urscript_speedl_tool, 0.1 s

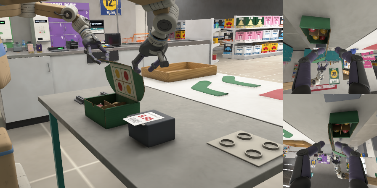R 9 138 895, -25 70 67, -92 4 -39, 27, tips 0 -23 146, 0 22 147. L -181 140 1198, 48 71 -51, 73 0 69, 28, tips 0 22 146, 0 -22 146. Base. Camera 358, -1 24 97, 100 3 0

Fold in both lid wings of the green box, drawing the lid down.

speedl(in_tool([-0.002, -0.006, 0.004, -0.04, 0.02, 0.07]), a=5) # right
rq_move(199) # right
set_thumb([0.000, 0.000, 0.000]) # right
set_index([0.000, 0.000, 0.000]) # right
speedl(in_tool([-0.003, 0.002, -0.004, 0.00, 0.00, 0.00]), a=5) # left
rq_move(199) # left
set_thumb([0.000, 0.000, 0.000]) # left
set_index([0.000, 0.000, 0.000]) # left
set_base([0.000, 0.000, 0.00])
